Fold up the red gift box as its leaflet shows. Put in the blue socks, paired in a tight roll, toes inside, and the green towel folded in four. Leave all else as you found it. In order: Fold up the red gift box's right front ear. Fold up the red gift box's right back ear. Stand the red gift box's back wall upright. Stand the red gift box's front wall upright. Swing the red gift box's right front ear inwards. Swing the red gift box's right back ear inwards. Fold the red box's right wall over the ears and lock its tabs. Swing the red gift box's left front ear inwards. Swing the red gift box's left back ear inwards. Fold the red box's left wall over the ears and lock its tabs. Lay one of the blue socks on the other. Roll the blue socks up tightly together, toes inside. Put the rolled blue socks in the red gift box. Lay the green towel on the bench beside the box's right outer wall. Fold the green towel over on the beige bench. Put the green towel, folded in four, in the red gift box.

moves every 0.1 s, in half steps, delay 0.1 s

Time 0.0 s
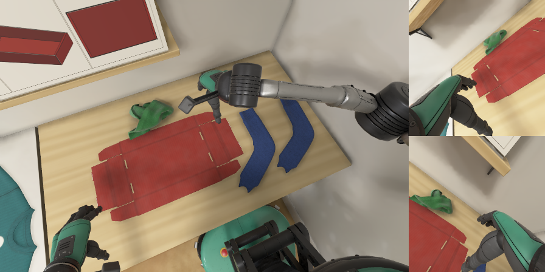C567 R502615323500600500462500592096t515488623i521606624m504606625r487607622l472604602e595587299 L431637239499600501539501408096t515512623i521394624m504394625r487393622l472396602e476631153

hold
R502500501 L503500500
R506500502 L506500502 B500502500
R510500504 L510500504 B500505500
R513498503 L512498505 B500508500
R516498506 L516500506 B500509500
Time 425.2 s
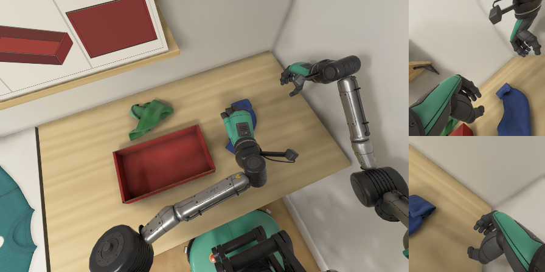C567 R575646361500600498468502595042t515519624i521575626m504576625r487576621l472577609e613631268 L521637319493588547514547413018t515470624i521437625m504437625r487436622l472434609e456613229

R459496496490500496500 L427470450480500498500e439472457
R459498496491500498500 L424472450480500498500e440472453
R457498494493500496500 L423474451481500497500e441470449
R458498493493500496500 L422476453481500497500e444468443
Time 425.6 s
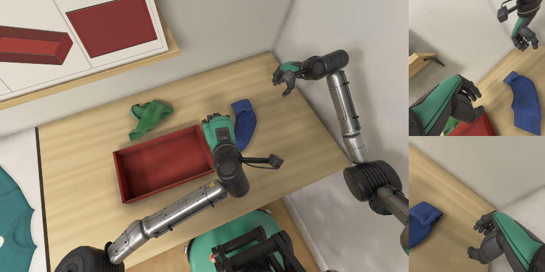C567 R567645360502600492468508594042t515519624i521575626m504576625r487576621l472577609e608629271 L507631308494594535514535407018t515470624i521437625m504437625r487436622l472434609e443608220

R459498496493500496500 L420480454481500497500e449466440
R459498496491500498500 L419484453481500497500e453464435
R457500494493500499500 L419488453483498498500e456466432
R458498493494500498500 L420488454487498499500e461466429
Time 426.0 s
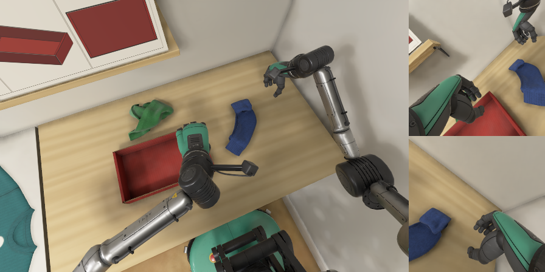C567 R559645359505599486468515594042t515519624i521575626m504576625r487576621l472577609e602627275 L492627297497597523515523404018t515470624i521437625m504437625r487436622l472434609e432601208

R458500493493500496500 L419488456489496498500e465464424
R460498494491500498500 L418490457489496498500e471462421
R460500494493500499500 L418492457489496498500
R460500494494500498500 L421494460490498499500
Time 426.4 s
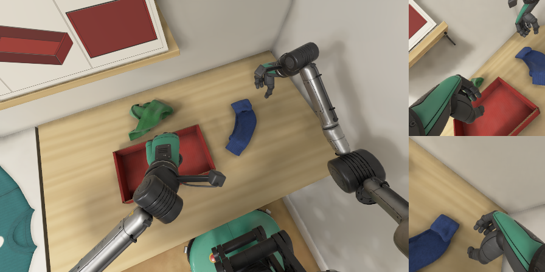C567 R550645357506598481469520593042t515519624i521575626m504576625r487576621l472577609e596624277 L475625288498599515517515403018t515470624i521437625m504437625r487436622l472434609e425594192

R457500494493500496500 L434496466493498499500
R457500494491500498500 L452498476494498500500
R456504493491500498500e475482513 L475498489
R456510493494500498500e484480515
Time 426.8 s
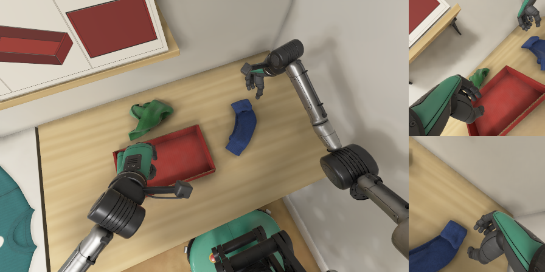C567 R542645356508597476469526592042t515519624i521575626m504576625r487576621l472577609e589621279 L462624280498600509519510402018t515470624i521437625m504437625r487436622l472434609e423587179

R457514494494500498500e486476517 L500500500498500499500
R461516495493500499500e485474514
R467518495493500499500e484482510
R477522493494500498500
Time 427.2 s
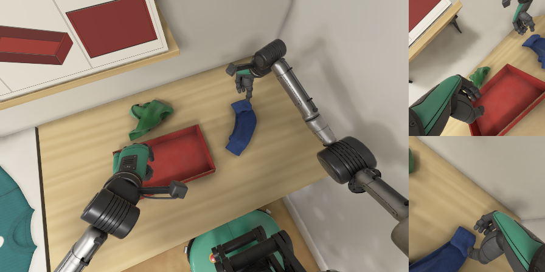C567 R533648355510595470470531590042t515519624i521575626m504576625r487576621l472577609e586616282 L461624280498600508519509402018t515470624i521437625m504437625r487436622l472434609e423587178

R486530495
R491534498
R495532496
R498524496
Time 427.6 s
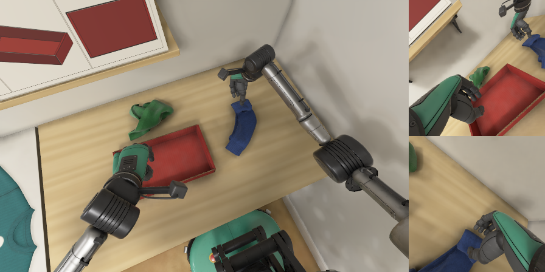C567 R529654354511594468470534589042t515519624i521575626m504576625r487576621l472577609e583616282 L461624280498600508519508402018t515470624i521437625m504437625r487436622l472434609e423587179

R500512497
R501504498
hold
hold
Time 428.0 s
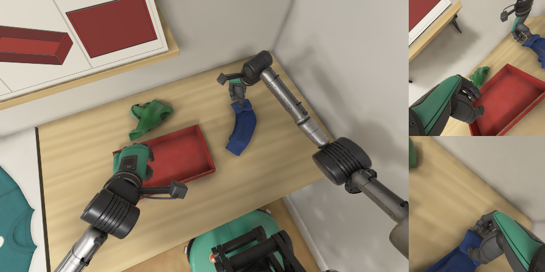C567 R529657353511594468470534589042t515519624i521575626m504576625r487576621l472577609e583617281 L461624280498600508519508402018t515470624i521437625m504437625r487436622l472434609e423587179

R500502500
R500508500
R501512498
R501514498
R501514498
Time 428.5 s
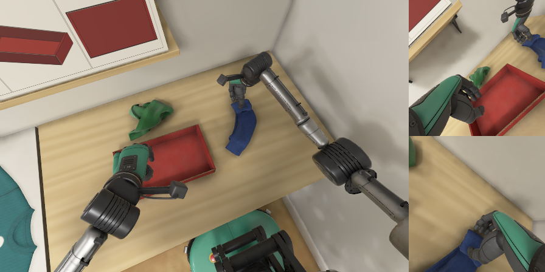C567 R529658353511594468470534589042t515519624i521575626m504576625r487576621l472577609e583617281 L461624280498600508519508402018t515470624i521437625m504437625r487436622l472434609e423587179

R500516497
R500514497
R501510498
hold
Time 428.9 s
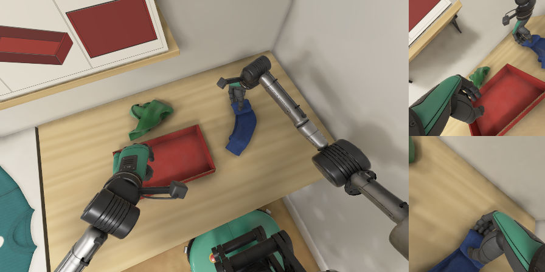C567 R529661353511594468470534589042t515519624i521575626m504576625r487576621l472577609e583618280 L461624280498600508519508402018t515470624i521437625m504437625r487436622l472434609e423587179

Ri500501500
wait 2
R503504497t500504500i500495500m500495500r500496500l500495500
R502504494
R504504493t500504500i500495500m500495500r500496500l500495500
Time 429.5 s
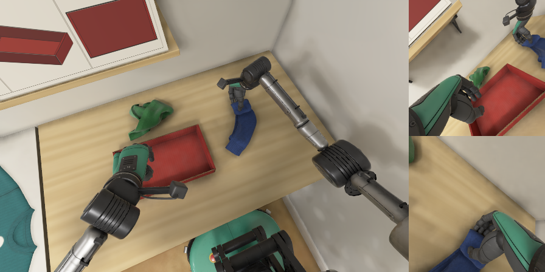C567 R529662353511594468470533589037t515520624i521572625m504573625r487574621l472575609e584619280 L461624280498600508519508402018t515470624i521437625m504437625r487436622l472434609e423587179

R502502494t500503500i500496500m500495500r500496500l500495500
R502502494t500503500i500496500m500495500r500496500l500495500
R502502494t500503500i500496500m500495500r500496500l500495500
R502502494t500503500i500496500m500495500r500496500l500495500
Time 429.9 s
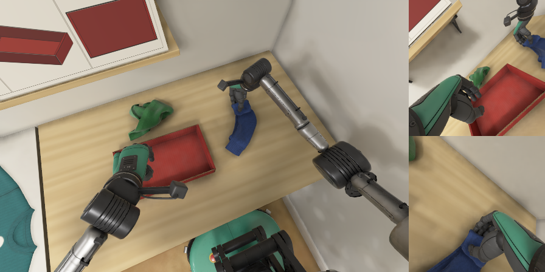C567 R530662352511594468470534589027t515524624i521566625m504567625r487569621l472569609e585620280 L461624280498600508519508402018t515470624i521437625m504437625r487436622l472434609e423587179

R501502496t500504500i500496500m500495500r500496500l500495500
R501502496t500504500i500496500m500495500r500496500l500495500
R502502494t500504500i500496500m500495500r500496500l500495500
R502502494t500504500i500496500m500495500r500496500l500495500
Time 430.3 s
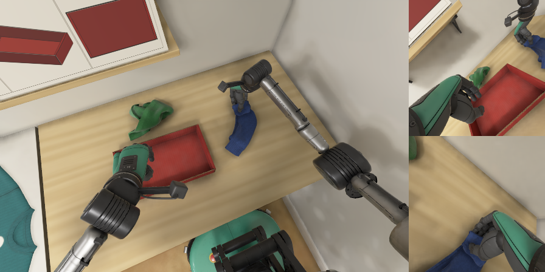C567 R530663351511594468470534589018t515528624i521561625m504561625r487564621l472562609e585621279 L461624280498600508519508402018t515470624i521437625m504437625r487436622l472434609e423587179

R502502494t500504500i500496500m500495500r500496500l501495500
R502502494t500505500i500495500m500495500r500496500l501495500
R502502494t500505500i500495500m500494500r500496500l500495500e511500502
R501504496t500506500i500495500m500494500r500496500l500495500e514496505
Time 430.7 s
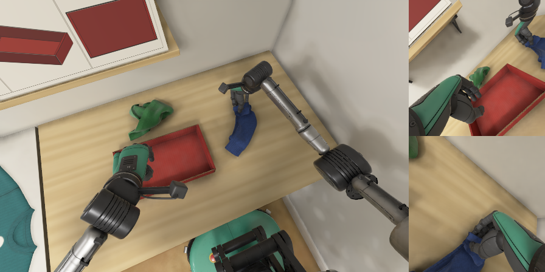C567 R530663350511594468470534589010t515531625i521556626m504556626r487559621l473556609e586622278 L461624280498600508519508402018t515470624i521437625m504437625r487436622l472434609e423587179

R503504497t500507500i500494500m500493499r500496500l500495500e512496505
Rt500503499i500494499m500492499r500496500l500495500e507500501
Ri500493498r500495500
Rt501513497i499495498m501495498r500492500
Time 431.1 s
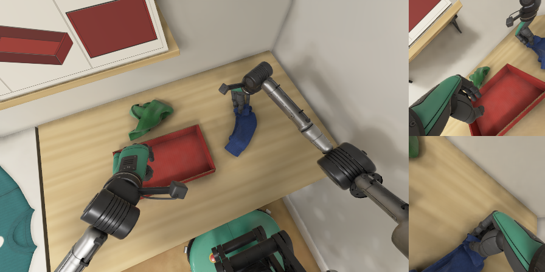C567 R530663349511594468470534589007t515530626i522552626m503551627r487554621l472550609e588621279 L461624280498600508519509402018t515470624i521437625m504437625r487436622l472434609e423587179

R501502498t501520496i499494498m501496497
Rt502524493i499492497m501495496
hold
Ri499490496m501492496
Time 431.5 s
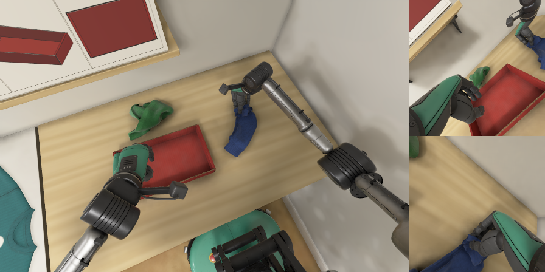C567 R531663349511594468470534589004t515532626i522551626m504552627r487548622l472549609e588621279 L461624280498600508519509402018t515470624i521437625m504437625r487436622l472434609e423587179

hold
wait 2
R501496498506502502500
R501490498513502503500
R503484497520504507500
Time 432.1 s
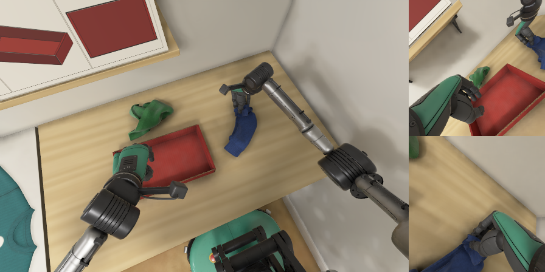C567 R531663349510595470470532590004t515532625i522551626m504552627r487547621l472549609e589621279 L461624280498600508519508402018t515470624i521437625m504437625r487436622l472434609e423587179

R502480494525504508500
R502480491527506508500
R501480490529506507500
R501484490529508507500
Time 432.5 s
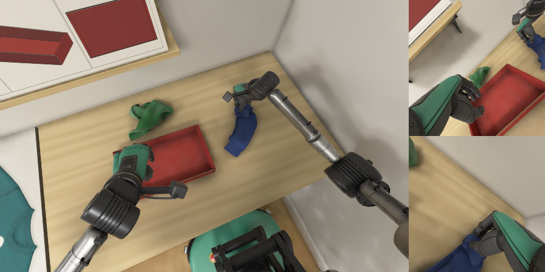C567 R531659348504599487472514595004t515533625i522551626m504552627r487547621l472549609e596627275 L461624280498600508519508402018t515470624i521437625m504437625r487436622l472434609e423587179

R502486489526510507500
R503488487526510507500
R502488486527510505500
R502492483527510505500
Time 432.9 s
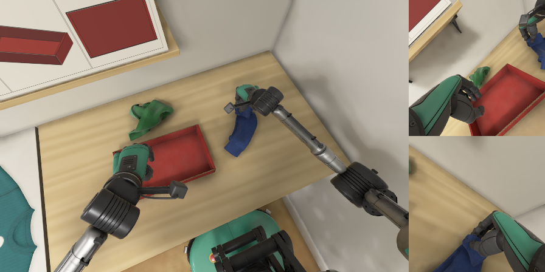C567 R531656346499600506478494597004t515533625i522552626m504552627r487547621l472549609e602632269 L461624280498600508519508402018t515470624i521437625m504437625r487436622l472434609e423587179

R502494486527510505500
R502498483526512504500
R500498482527514502500
R500500482526514501500t502520494
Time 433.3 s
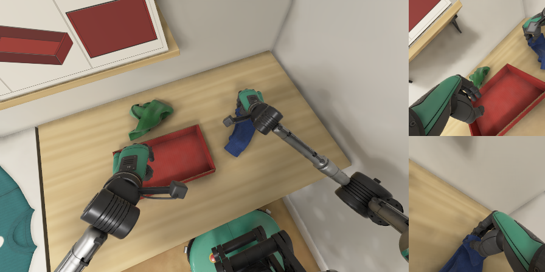C567 R531655343497597524486475596004t515533625i522552626m504552627r487547621l472549609e606636263 L461624280498600508519508402018t515470624i521437625m504437625r487436622l472434609e423587179

R500500482526514501500
R500500479526512501500
R501500477526512501500
R502500483521510500500
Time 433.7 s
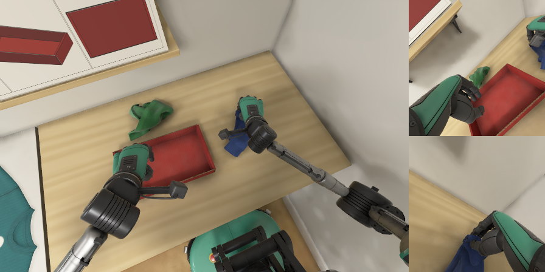C567 R531655340498591542496458591003t515534625i522552626m504553627r487547621l472549609e607639257 L461624280498600508519508402018t515470624i521437625m504437625r487436622l472434609e423587179

R501502487516508500500
hold
R500500497503502500500
hold
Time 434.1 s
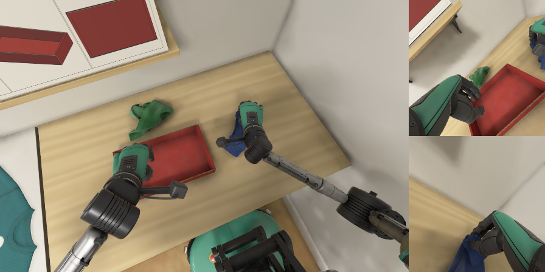C567 R532655338500587550500450587003t514534625i522552626m504553628r487547621l472549609e607641254 L461624280498600508519508402018t515470624i521437625m504437625r487436622l472434609e423587179

hold
hold
R504500501506500500500
R507500504513500501500
R510500506520502499500
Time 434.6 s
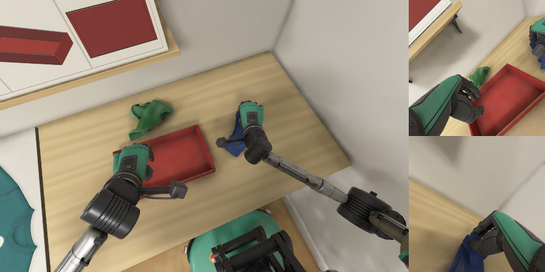C567 R532655338500585552500448585003t514534625i522552626m504553628r487547621l472549609e607641254 L461624280498600508519508402018t515470624i521437625m504437625r487436622l472434609e423587179

R512500508524502500500
R510500506527502500500
R510502504528500501500
R510502501530500499500
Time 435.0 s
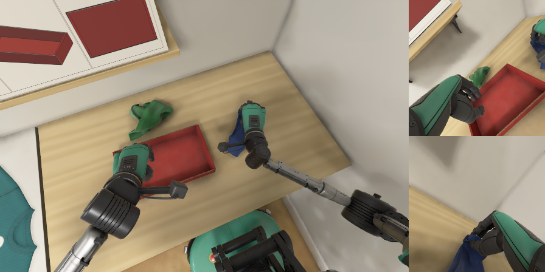C567 R534654340501576566501434576003t515534625i522552626m504553628r487547621l472549609e610641252 L461624280498600508519508402018t515470624i521437625m504437625r487436622l472434609e423587179

R510502501528500498500e514498499
R507504498527500500500e510498501
R507504495527500500500
R504506490518500500500
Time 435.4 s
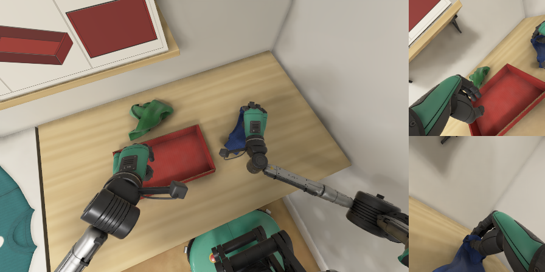C567 R536654341501561579501421561003t515534625i522552626m504553628r487547621l472549609e613641251 L461624280498600508519508402018t515470624i521437625m504437625r487436622l472434609e423587179

R502504486508500499500
R500504482
R498506477498500499500
R496508478497502500500
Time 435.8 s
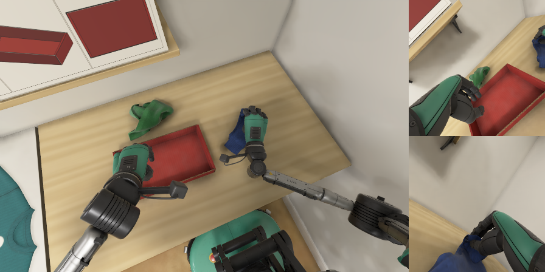C567 R536655338502557582501418557003t515535625i522552626m504553628r487547621l472549609e614641250 L461624280498600508519508402018t515470624i521437625m504437625r487436622l472434609e423587179

R496508478494502500500
R497506479494502500500
R497506482494502500500
R498506485494502500500
